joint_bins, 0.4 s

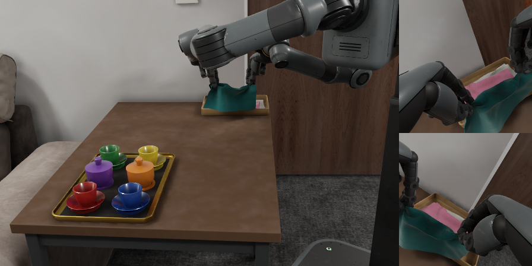R joints 12 11 -55 116 -31 -112 101, 455 -45 139, 26 9 -96, 63 -77 9, 0, tips 18 46 121, 24 55 124, 6 52 123, -14 43 57. L joints 53 53 -61 103 90 -45 -6, 560 31 139, -16 -21 -96, -52 85 -10, 0, tips 16 -38 124, 24 -51 125, 6 -54 122, -14 -43 56. Torso joints 659. Base. Camera -338 1290 584, 57 -73 -38, -80 -60 -4

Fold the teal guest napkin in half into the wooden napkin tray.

127 127 115 134 129 135 119 0 128 128 128 128 128 128 128 128 128 128 128 128 107 166 131 169 101 145 170 0 128 128 128 128 128 128 128 128 128 128 128 128 128 128 128 128
